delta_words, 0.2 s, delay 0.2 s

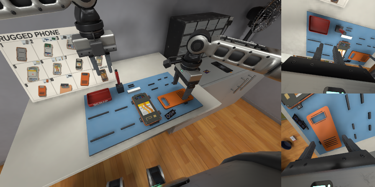R 182 334 334, 1 100 -1, -21 1 98, 89. L -134 218 317, 0 100 1, 91 0 40, 32. Base. Head -15 47. Camera 406, 0 74 68, 100 0 0

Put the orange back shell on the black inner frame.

R left 9 down 25 near 6 ccw 10 L left 38 down 28 near 103 tipaway 0 B500500500 E499500
